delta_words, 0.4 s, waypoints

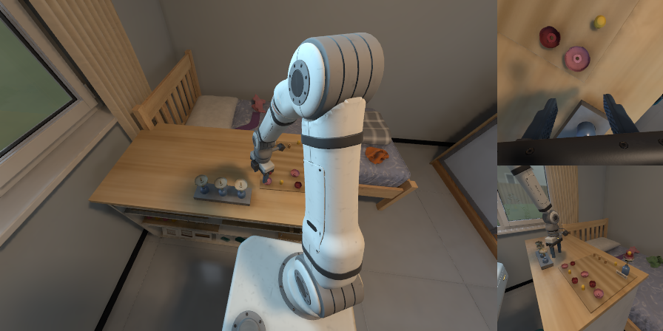R 55 645 443, 0 100 0, 52 0 -86, 61. Base. Camera 757, 0 79 61, 100 0 0

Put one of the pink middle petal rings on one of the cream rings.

R right 40 down 59 away 25 tipaway 0
